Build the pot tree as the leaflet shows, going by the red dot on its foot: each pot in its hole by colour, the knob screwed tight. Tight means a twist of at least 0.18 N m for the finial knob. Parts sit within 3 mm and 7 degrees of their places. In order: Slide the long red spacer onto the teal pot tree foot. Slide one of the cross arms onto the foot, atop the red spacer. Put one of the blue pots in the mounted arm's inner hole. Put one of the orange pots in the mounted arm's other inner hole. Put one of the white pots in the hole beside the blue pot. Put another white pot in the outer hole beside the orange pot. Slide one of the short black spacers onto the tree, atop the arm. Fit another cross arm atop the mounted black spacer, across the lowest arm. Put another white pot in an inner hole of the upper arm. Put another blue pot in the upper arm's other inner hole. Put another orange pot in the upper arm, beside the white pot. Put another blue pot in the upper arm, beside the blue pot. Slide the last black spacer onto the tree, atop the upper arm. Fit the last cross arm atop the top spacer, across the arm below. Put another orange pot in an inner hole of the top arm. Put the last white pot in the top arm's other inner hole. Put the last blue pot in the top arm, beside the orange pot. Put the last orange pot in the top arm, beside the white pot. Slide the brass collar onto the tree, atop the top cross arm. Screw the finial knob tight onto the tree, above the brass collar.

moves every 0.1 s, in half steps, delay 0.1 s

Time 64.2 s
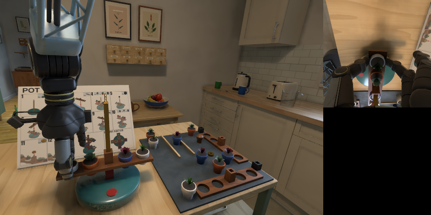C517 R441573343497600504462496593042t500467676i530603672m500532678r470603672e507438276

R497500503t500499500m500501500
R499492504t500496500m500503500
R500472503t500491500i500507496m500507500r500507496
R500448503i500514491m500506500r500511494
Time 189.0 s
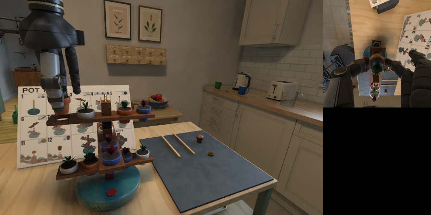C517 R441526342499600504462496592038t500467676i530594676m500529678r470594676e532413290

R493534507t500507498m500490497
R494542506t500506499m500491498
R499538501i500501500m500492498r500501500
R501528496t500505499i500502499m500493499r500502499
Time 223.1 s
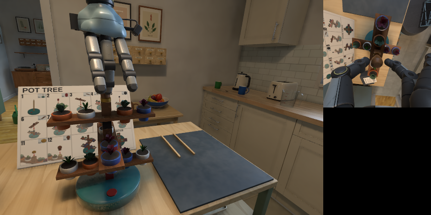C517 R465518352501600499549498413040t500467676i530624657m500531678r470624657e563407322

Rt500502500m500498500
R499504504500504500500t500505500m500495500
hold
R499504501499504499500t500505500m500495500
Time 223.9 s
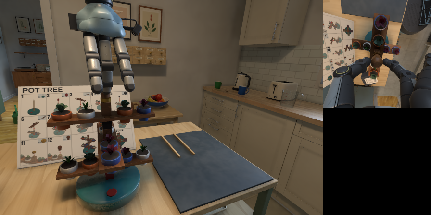C517 R465518352502600498541498409031t500470676i530624657m500525678r470624657e563407321

R494504503500590500500t500513496i500493506m500486495r500493506
R496504501501592499500t500513496i500493506m500484494r500493506
R497502503501592499500t500513496i500492506m500483494r500492506
R497502503501594499500i500492506r500492506
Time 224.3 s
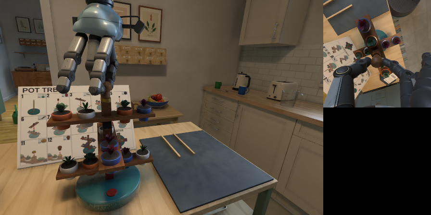C517 R464518352501600498477499403028t500472676i530618663m500524678r470618663e559405315

R497502503501594499500i500492506r500492506
R497502503501594499500i500492505r500492505
R499502501501592499500i500492505r500492505
R499502501501592499500i500492505r500493504
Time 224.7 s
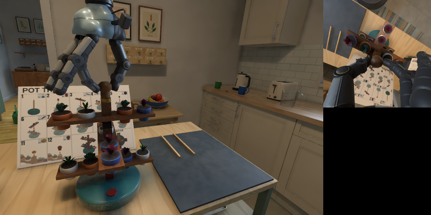C517 R464518352501600498416500446028t500472676i530607670m500524678r470606671e556404310

R497502503501592499500i500492505r500493504
R499502501501594499500
R499502501501594499500
R499502501499592499500r500497501
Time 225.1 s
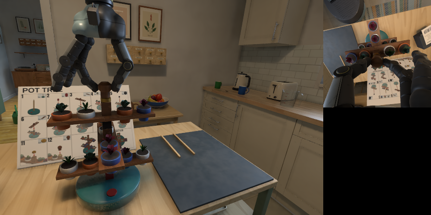C517 R464518353501600498400501503028t500472676i530600675m500524677r470600674e553403305

R499502501499592499500
R499502501501592499500r500497501
R497502500503594497500r500496501
R497502500500594497500
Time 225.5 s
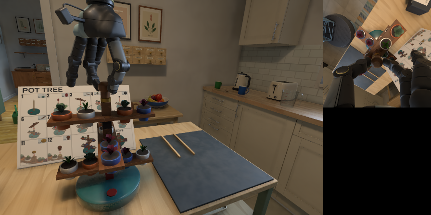C517 R465518353501600499430502572028t500472676i530599675m500524678r470596675e550403300

R499502501500592497500
R499502501501592499500
R497502500501594499500
R497502500499594499500
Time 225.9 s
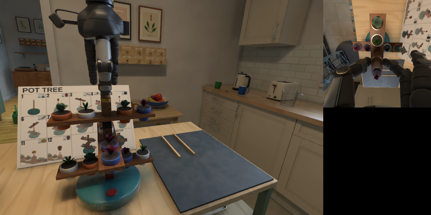C517 R465518353501600499483501599028t500473676i530599675m500524678r470594676e547403295

R499502501499592499500
R499502501501592499500
R497502500501594499500
R497502500500594497500e500490455
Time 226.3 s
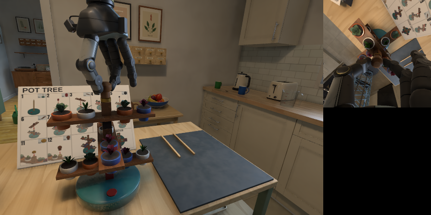C517 R465518352501600499557501582028t500473676i530599675m500524678r470594676e544404290

R499502501499592499500
R499502501500592497500
R499502501501592499500
R497502500501594499500
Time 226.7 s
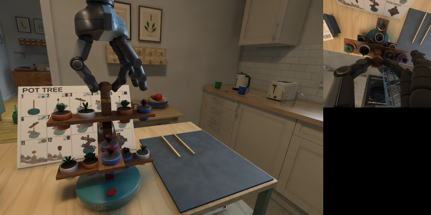C517 R465518352501600498596499529028t500473676i530599675m500524678r470594676e540406285

R499502501501594499500
R499502501500590497500
R497502500500562500500
R497502500500526500500
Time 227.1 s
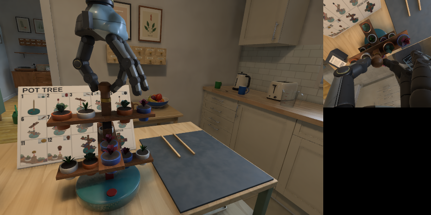C517 R465518352501600498596498472028t500473676i530599675m500524678r470594676e537407280

hold
hold
R499502501500500500500t500507498m500489497
Rt500501500m500498500
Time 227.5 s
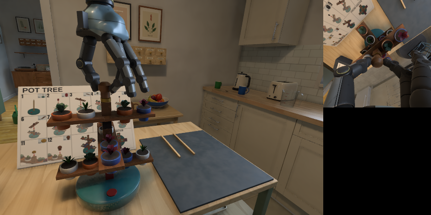C517 R465518352501600498594498466028t500473676i530599675m500524678r470594676e536407280

R499502501500502500500t500499500m500501500
R499502501499496499500
R499502501499462499500t500499500m500501500
R499502501500426500500
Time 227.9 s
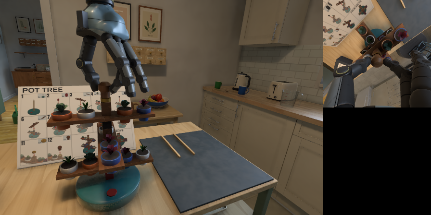C517 R465518352502600498595498469032t500471676i530599675m500526678r470594676e537407281

R499502504500408503500t500496500i500503498m500504500r500504498
R499502504499406501500m500505499
R499504504499406501500i500504498m500504500r500505498
R497504503499406501500i500513492m500502500r500513493
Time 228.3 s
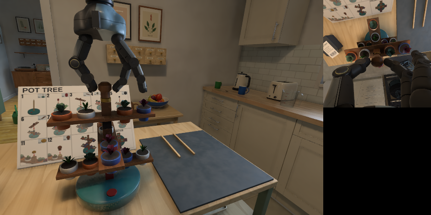C517 R465518352502600498594499534039t500468676i530601674m500530678r470597674e541405286

R500502503499406501500i500516490r500515491
R499502504499408501500i500517488r500520488
R497502503499408501500i500511491r500515490
R497502503499410501500i500507494r500511492
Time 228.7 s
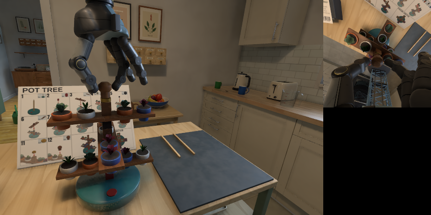C517 R465518352502600499544501590041t500467676i530620661m500531678r470620661e545404291

R497502503499410501500i500504496r500504496
R499504504499410501500r500505496
R497504503499410501500i500505496
R497502503499410501500r500504496
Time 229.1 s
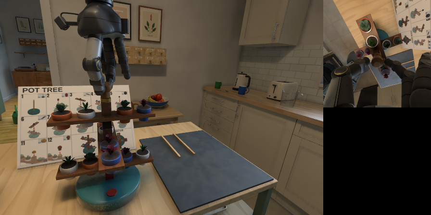C517 R465518353501600499487501599041t500467676i530620661m500531678r470622659e548403296

R497502503499410501500i500505496r500501498
R497502503497410500500i500502498r500501499
R497502503497410500500
R497504503499410501500
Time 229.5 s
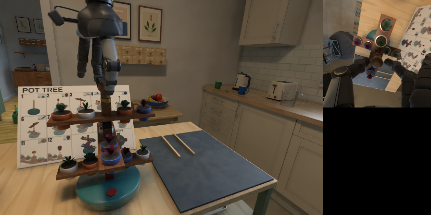C517 R464518352502600498423502564041t500467676i530623658m500531678r470625656e551403301

R499504501499410501500i500502498
R500502503499410501500i500503497
R497502503499412501500
R499504501499412501500
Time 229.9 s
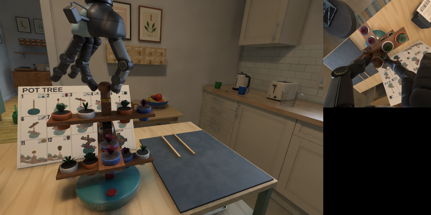C517 R464518352501600498401501511041t500467676i530622659m500531678r470625656e554404306

R499504501499410501500
R499504501499408501500
R499504504499408501500
R497504503500408500500
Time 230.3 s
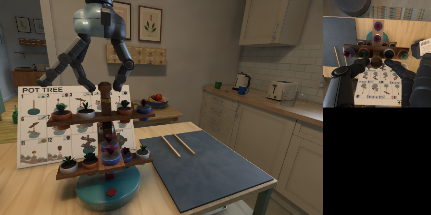C517 R464518352501600498415500447041t500467676i530622659m500531678r470625656e557404311

R499502501500406500500e527486502
R499502501499406501500
R500504503499406501500
R499504504499406501500
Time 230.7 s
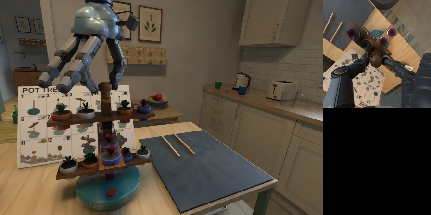C517 R464518352501600498468499405041t500467676i530622659m500531678r470625656e560405316

R497502503499406501500
R497502503499406501500
R499504501499416501500
R497504503500448500500
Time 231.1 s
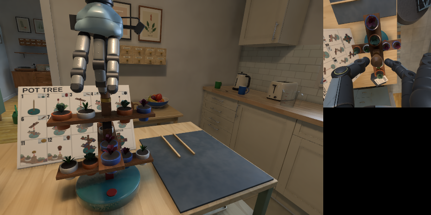C517 R465518352501600498536498407041t500467676i530622659m500531678r470625656e563407322

hold
hold
hold
Rt500503499i500502498m500498500
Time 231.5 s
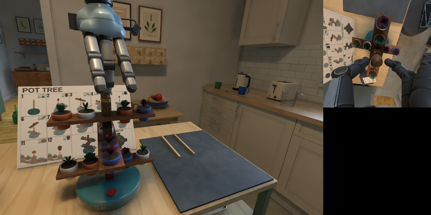C517 R464518352501600499549498413041t500467676i530622659m500531678r470625656e563407322

R500502503499504499500t500506499m500495500
Rt500506500
R497504503500504500500i500503497m500495500
R499504501500504500500t500499500m500495500
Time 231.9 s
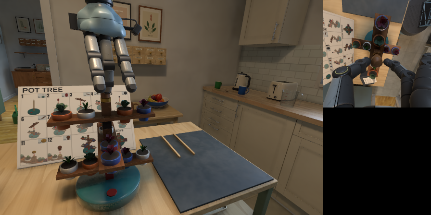C517 R465518352502600498548498412033t500471676i530621660m500527678r470625656e563407322

R499504501500510500500t500501500m500499500
R499504501500540500500t500506498i500502498m500494498r500497502
R497502503500572500500t500511497i500499501m500488496r500493506
R496502501501590499500t500513496i500495504m500484494r500493506
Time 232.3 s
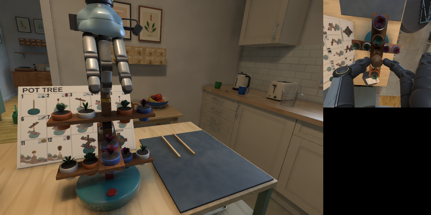C517 R465518352501600498529498404030t500472676i530620661m500525678r470623658e562406320

R496502501501594499500i500493506r500492506
R496502501501594499500t500513496i500492506m500484495r500492506
R497500503500592500500i500493505r500492506
R497500503500592500500i500495503r500492505
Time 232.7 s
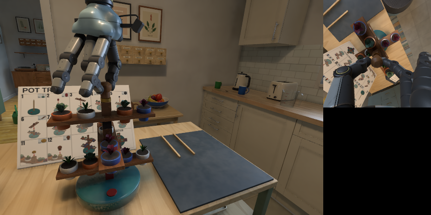C517 R464518352502600498462499408028t500472676i530611668m500524677r470614665e559405314

R497500503501594499500r500492505
R496502501501594499500i500501499r500492505
R496502501501592499500r500492505
R499500501501592499500r500492504
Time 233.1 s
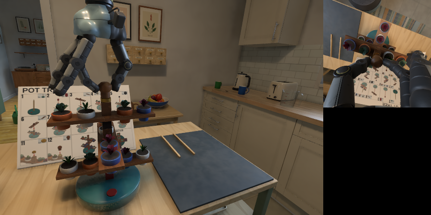C517 R464518352501600498412500453028t500472676i530603673m500524678r470605671e556404309

R497500503500594497500
R497500503501594499500r500495502
R499502501501592499500r500496502
R499500501501592499500
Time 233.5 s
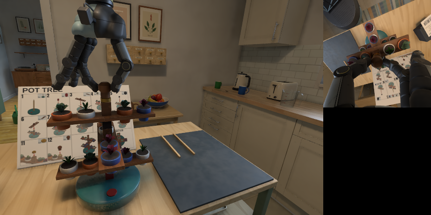C517 R464518353501600498404501527028t500472676i530603673m500524678r470596675e553403304

R499500501500592497500
R499500501500594497500
R499502501501594499500
R499502501501592499500
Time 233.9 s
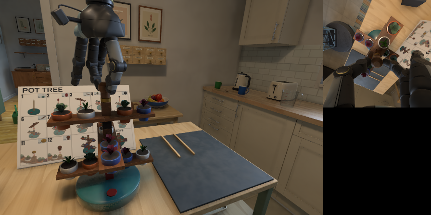C517 R465518353501600498443502582028t500473676i530603673m500524678r470594676e550403299

R499500501501592499500
R499502501500594497500e500486455
R499502501499594499500
R499500501499592499500
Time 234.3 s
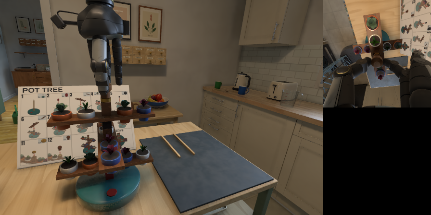C517 R465518353501600498499502600028t500473676i530603673m500524678r470594677e546404293

R499500501501592499500
R499502501501594499500
R499502501500594497500
R499502501500592497500
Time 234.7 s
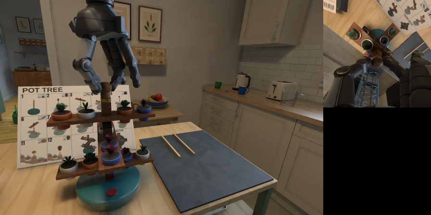C517 R465518353501600498569501572028t500473676i530603673m500524678r470594677e543404289

R499502501500592497500
R500502500501594499500
R499502501501594499500
R500502500501592499500
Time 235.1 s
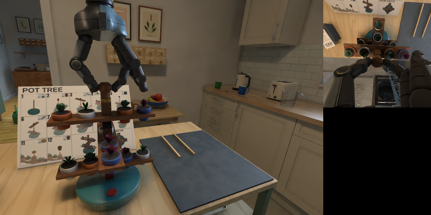C517 R465518353501600498598499521028t500473676i530603673m500524678r470594677e539406283

R497502500501590499500
R497502500499562499500
R500502500499526499500
hold
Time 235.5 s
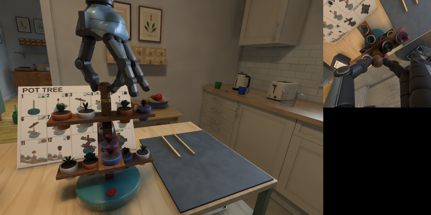C517 R465518353501600498595498468028t500473676i530603673m500525678r470594677e536407280

hold
R499502501500500500500
hold
hold
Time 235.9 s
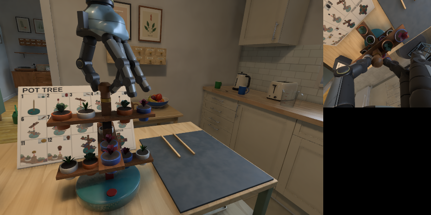C517 R465518353501600498594499467028t500473676i530603673m500525678r470594677e536407280

hold
R499504501500500500500
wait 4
R499502501t500507498i500503498m500490497
Rt500501500i500501500m500499500
R499502499t500499500m500501500
R499502499500496500500
R499502501500464500500t500499500m500501500
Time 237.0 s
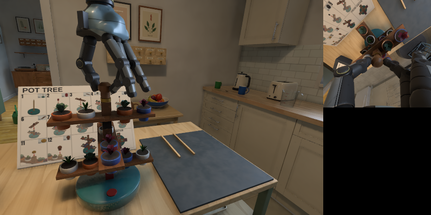C517 R465518352501600498594498467031t500471676i530603673m500526678r470594677e537407280

R499502504500428500500i500499501m500501500
R500502506499408501500t500496500i500502499m500504500r500504498
R499502504499406501500t500495500i500512492m500505500r500516491
R497502503499406501500i500515489r500523487
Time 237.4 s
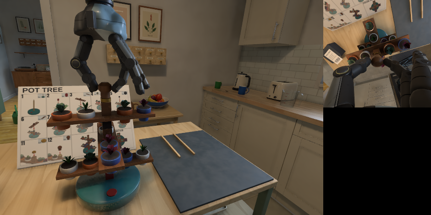C517 R465518352501600498598499518036t500469676i530604673m500528678r470596676e540405285

R497502503499406501500t500498500i500510493m500502500r500520488
R499502504499406501500i500505496r500514489
R499504504499408501500i500505496
R497504503499408501500i500505496r500505496
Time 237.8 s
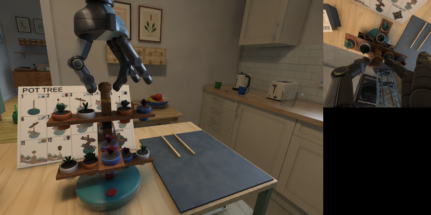C517 R465518352501600499564500577042t500466676i530615665m500531678r470619662e544404290

R497504503499410501500i500505496
R497502503499410501500i500505496
R499502504499410501500i500505496r500505496
R497502503499410501500i500505495r500504496
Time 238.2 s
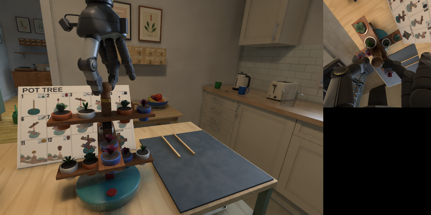C517 R464518352501600498503501600042t500466676i530620661m500531678r470621660e547404295

R497502503499410501500r500503497
R497502503499410501500i500504496
R499502501499410501500i500503497
R499504501499410501500i500503497
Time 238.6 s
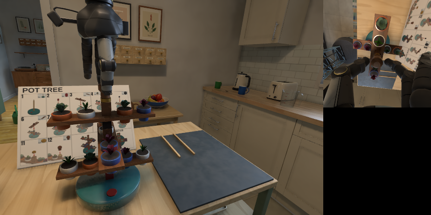C517 R464518352501600498440502580042t500466676i530620661m500531678r470625657e551403300

R497504503499410501500
R497504503499410501500i500503497
R499502504500410500500i500503497
R499502501500410500500i500503497
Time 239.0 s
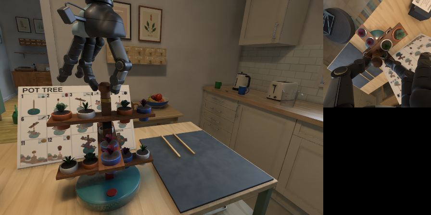C517 R464518352501600499402501518042t500466676i530618663m500531678r470625657e554403305

R499502501497410500500i500503497
R497504503497410500500
R499504504499410501500i500505496
R499504501499410501500i500506495
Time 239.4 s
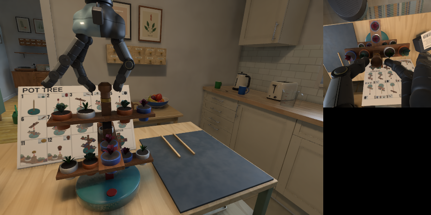C517 R464518352501600498411500453042t500466676i530616665m500531678r470625657e556404310

R499504501499408501500
R497504503499406501500i500505496
R499504501499406501500i500505496
R500502503499406501500i500505496
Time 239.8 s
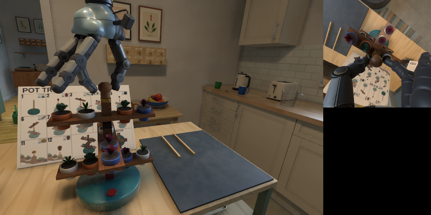C517 R464518352501600498453499412042t500466676i530620661m500531678r470625657e560405315

R500502503499406501500i500503497
R497502503499406501500
R497504503499406501500
R497504503500414500500
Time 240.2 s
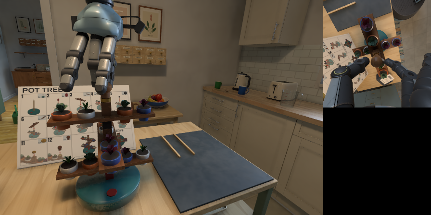C517 R464518352501600498521498402042t500466676i530624658m500531678r470625657e563407321

R500504503500448500500
R499502501
hold
hold
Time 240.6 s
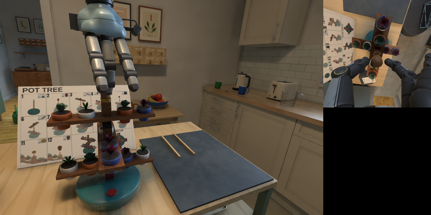C517 R465518352501600498550498414042t500466676i530624657m500531678r470625657e564408323

Rt500503500m500497500
R497502503500502500500t500506500m500494500
R497502503500504500500
R497504503500504500500t500506500m500494500
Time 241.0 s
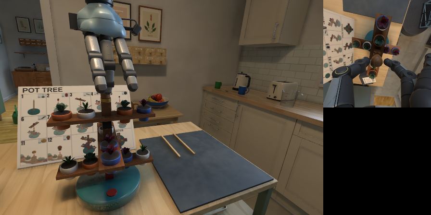C517 R464518352501600498549498413033t500470676i530624657m500527678r470625657e564408323

R499504501500504500500t500501500m500494500
R499504501500510500500t500503499m500496499
R499504501500540500500t500508497i500496504m500490496r500495504
R499504504499574499500t500513496i500493506m500485494r500493506
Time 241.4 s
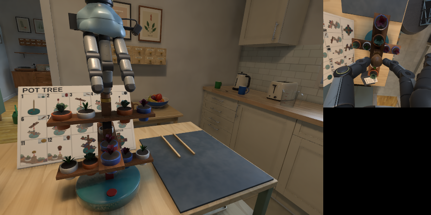C517 R464518352501600498537498407030t500471676i530624658m500524678r470624657e563407322

R497502503500590497500t500513496i500493506m500483494r500493506
R499502501501594499500t500513496i500492506m500483494r500492506
R499502501501594499500i500492506r500492506
R499502501500594500500i500492506r500492506
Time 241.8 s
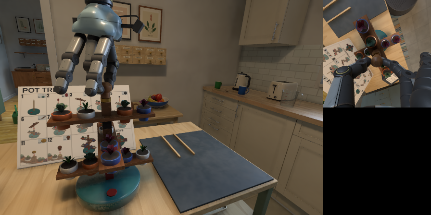C517 R464518352501600498471499404028t500472676i530615665m500524678r470614665e560406316

R499502501501592499500i500492505r500492505
R499500501501592499500i500492505r500492505
R499502501501592499500i500493504r500492505
R499502501500594500500i500492504r500492505
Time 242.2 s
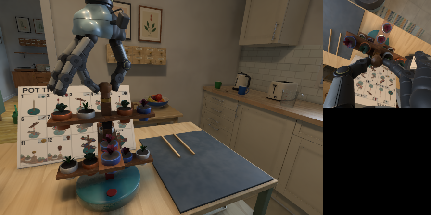C517 R464518353501600498417500444028t500472676i530605671m500524678r470605671e557404311

R499502501500594497500r500492504
R497502500500594497500i500494503r500495502
R497502500501592499500i500494503r500497501
R499500499501592499500r500497501
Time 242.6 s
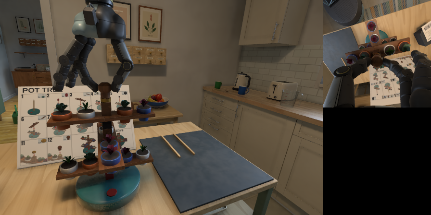C517 R465518353501600498402501517028t500472676i530597676m500524678r470597675e554404306

R497500500501592499500
R497502500501594499500e500482452
R497500500501594499500
R497500500499592499500
